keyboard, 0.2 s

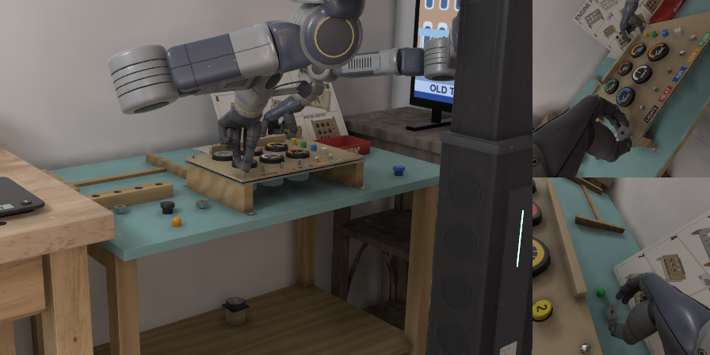R 34 459 1900, 0 100 0, -97 0 23, 38, tips 15 20 124, 24 74 126, 6 73 125, -10 40 66, -22 39 60. L -41 396 1494, -6 100 -2, 29 0 -96, 18, tips 15 -29 124, 24 -61 125, 6 -62 125, -10 -43 56, -22 -42 51. Base. Camera 500, 0 27 96, 100 -1 0

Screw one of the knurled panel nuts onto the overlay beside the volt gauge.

L> f4 s1 x14
